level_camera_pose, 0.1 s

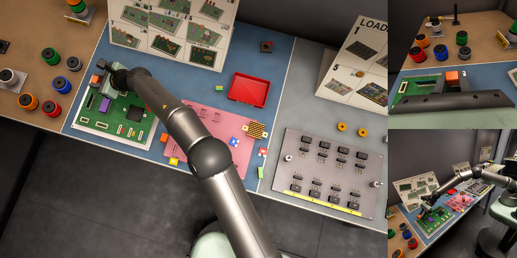R -329 1001 422, -78 58 24, 29 0 96, 27. Base. Camera 1048, 0 97 25, 100 0 0
R418750355422558524529500596027 B500500500

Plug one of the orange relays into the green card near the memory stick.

R418752355422558524529500596000
